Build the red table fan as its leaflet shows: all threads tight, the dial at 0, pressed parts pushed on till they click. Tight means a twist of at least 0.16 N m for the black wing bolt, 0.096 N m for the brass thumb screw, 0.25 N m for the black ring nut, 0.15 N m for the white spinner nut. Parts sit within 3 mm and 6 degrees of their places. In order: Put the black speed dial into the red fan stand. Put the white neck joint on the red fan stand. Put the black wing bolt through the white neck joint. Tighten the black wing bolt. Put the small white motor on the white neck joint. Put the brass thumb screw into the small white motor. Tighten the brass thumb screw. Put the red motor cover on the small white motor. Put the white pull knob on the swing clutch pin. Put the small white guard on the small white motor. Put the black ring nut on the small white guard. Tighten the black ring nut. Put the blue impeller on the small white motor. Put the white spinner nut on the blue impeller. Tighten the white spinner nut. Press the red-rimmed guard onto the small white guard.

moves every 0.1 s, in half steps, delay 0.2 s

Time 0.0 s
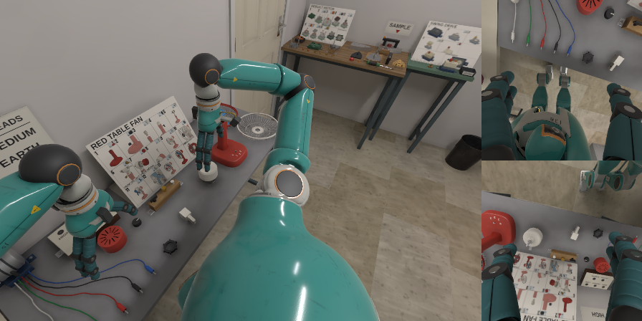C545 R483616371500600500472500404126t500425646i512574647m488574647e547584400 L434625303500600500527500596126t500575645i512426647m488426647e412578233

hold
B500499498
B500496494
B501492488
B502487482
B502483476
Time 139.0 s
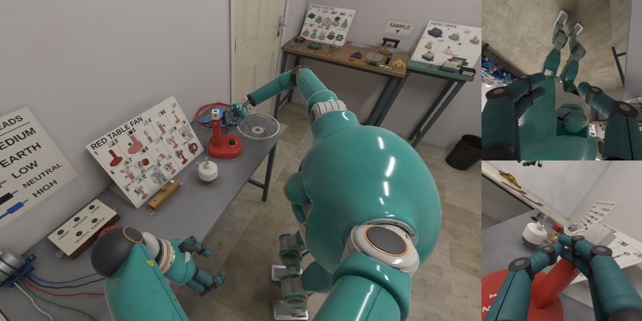C545 R489660465447500415430444544000t500495644i512503646m488504646e571613486 L488637295552583521454506589046t500532645i512469647m488469647e511589230

R500498500486500481500
hold
R500500500
hold
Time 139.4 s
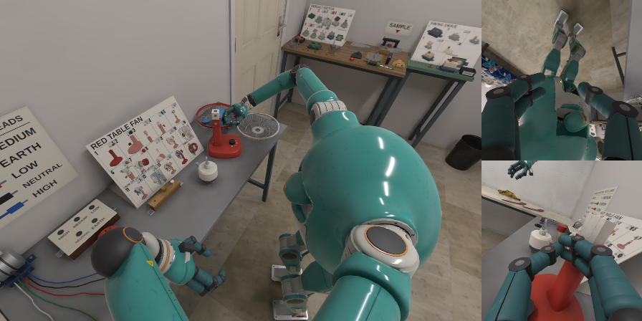C545 R489660465447499415423460549000t500495644i512503646m488504646e571613486 L488637295552583521454506589046t500532645i512469647m488469647e511589230

R500500500500500497500
R500500500491500484500
R500500500481498471500
R500500500480498465500
R500500500481500467500
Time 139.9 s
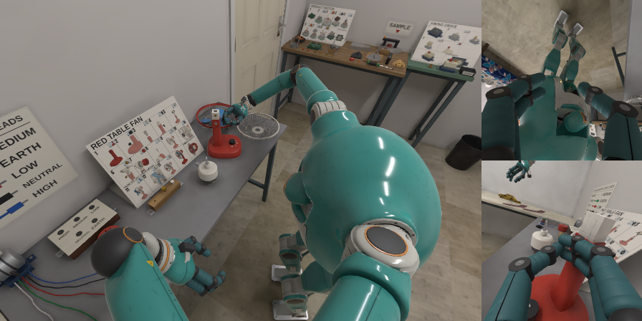C545 R489660464447499415418473551000t500495644i512503646m488504646e570612486 L488637295552583521454506589046t500532645i512469647m488469647e511589230

R500498500489500481500
hold
hold
hold
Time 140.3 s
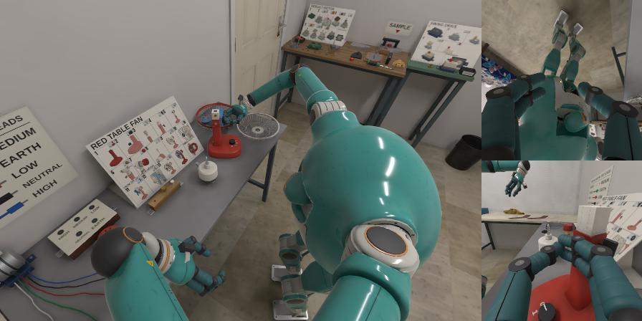C545 R489660464447499415415490552000t500495644i512503646m488504646e570612486 L488637295552583521454506589046t500532645i512469647m488469647e511589230

R500500500491500484500
R500500500482500469500
R500500500480500465500
R499500498479500468500
R499498498486500481500
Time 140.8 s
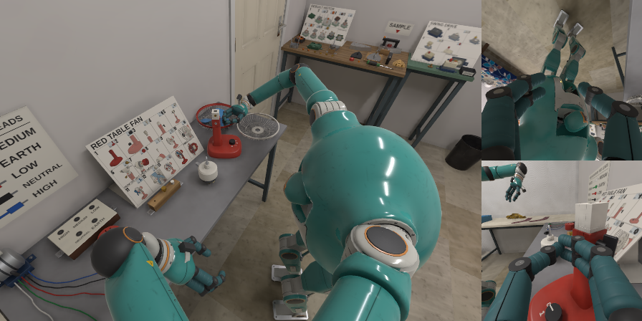C545 R489660465447500415416511552000t500495644i512503646m488504646e570611486 L488637295552583521454506589046t500532645i512469647m488469647e511589230

R500500500
hold
hold
R500500500492500486500
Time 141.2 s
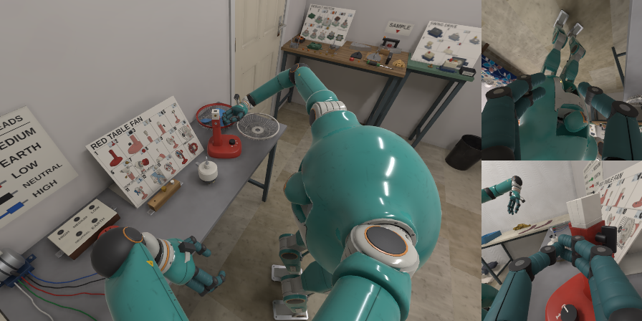C545 R489660464447499415417522551000t500495644i512503646m488504646e569611486 L488637295552583521454506589046t500532645i512469647m488469647e511589230

R500500500483500470500
R500498500480500465500
R500498500481500467500
R500500500487500479500
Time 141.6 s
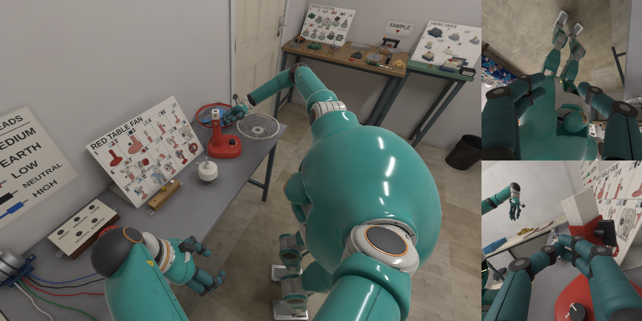C545 R489659464447500415424544547000t500495644i512503646m488504646e569610486 L488637295552583521454506589046t500532645i512469647m488469647e511589230

hold
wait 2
Rt500499500i500502500m500501500
Rt500489501i500512501m500511501
R500500500499500498500t500478501i500522501m500517501
